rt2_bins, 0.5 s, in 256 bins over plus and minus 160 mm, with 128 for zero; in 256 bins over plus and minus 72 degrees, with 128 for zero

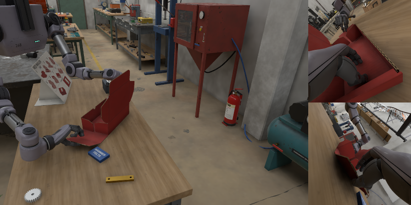R 578 -229 827, 47 64 -61, -18 75 64, 29, tips 15 15 124, 22 60 125, 5 60 125, -11 40 66, -27 37 59. L 558 68 797, 1 -1 -100, -7 100 -1, 39, tips 19 -20 123, 23 -72 125, 5 -75 125, -11 -40 64, -27 -37 59. Base. Camera 1231 -862 1447, -35 82 -45, 92 39 1

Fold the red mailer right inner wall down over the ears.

0 129 127 130 128 128 128 204 128 131 128 127 123 128 128 123 128 128 128 128 128 128 128 128 128 128 128 128 128 144 128 128 128 128 128 128 128 128 128 128 128 128 128 128 128 128 128 128
